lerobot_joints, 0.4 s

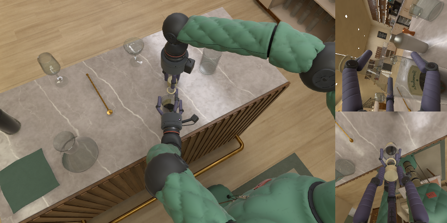R joints -26 59 2 57 -19 72 -152, 632 90 356, -1 0 -100, 9 -100 0, 32. L joints 15 41 56 72 134 71 -54, 645 75 206, 86 -51 -1, -36 -61 -71, 93. Torso joints 468. Camera 264 341 1047, 35 -23 -91, -48 -87 4
{"right_j1.pos": -26.4, "right_j2.pos": 59.0, "right_j3.pos": 2.2, "right_j4.pos": 56.7, "right_j5.pos": -18.7, "right_j6.pos": 72.3, "right_j7.pos": -151.6, "right_grip.pos": 31, "left_j1.pos": 14.9, "left_j2.pos": 40.6, "left_j3.pos": 55.7, "left_j4.pos": 71.6, "left_j5.pos": 134.1, "left_j6.pos": 71.1, "left_j7.pos": -54.0, "left_grip.pos": 91, "t1.pos": 467.7}

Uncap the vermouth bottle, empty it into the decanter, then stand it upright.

{"right_j1.pos": -25.6, "right_j2.pos": 57.1, "right_j3.pos": 3.0, "right_j4.pos": 58.6, "right_j5.pos": -19.0, "right_j6.pos": 71.3, "right_j7.pos": -147.4, "right_grip.pos": 1, "left_j1.pos": 14.8, "left_j2.pos": 40.3, "left_j3.pos": 55.7, "left_j4.pos": 71.8, "left_j5.pos": 134.2, "left_j6.pos": 71.1, "left_j7.pos": -54.1, "left_grip.pos": 82, "t1.pos": 467.9}
